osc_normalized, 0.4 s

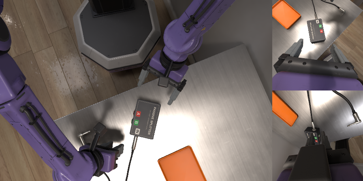R 605 -71 115, -2 39 -92, -34 -87 -36, 26. L 461 85 127, 50 -36 -79, -69 -72 -11, 94. Camera 497 17 897, -6 1 -100, 20 98 0

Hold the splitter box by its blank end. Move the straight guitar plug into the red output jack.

[0.038, 0.096, -0.069, 0.052, 0.020, -0.045, 0.45, -0.012, -0.039, -0.103, -0.109, 0.015, 0.296, -1.00]
